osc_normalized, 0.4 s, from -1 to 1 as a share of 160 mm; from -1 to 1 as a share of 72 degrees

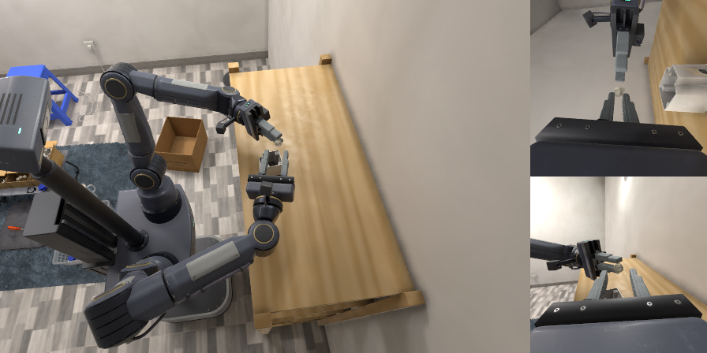R 502 14 1427, 28 96 0, 95 -28 14, 39. L 513 72 1427, 56 -82 13, 16 -5 -99, 14. Camera 421 -388 2034, 6 49 -87, 99 -13 0

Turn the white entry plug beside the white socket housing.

[-0.001, 0.014, 0.001, 0.000, 0.000, 0.003, 0.29, -0.002, -0.005, -0.003, 0.000, 0.000, 0.000, 0.99]
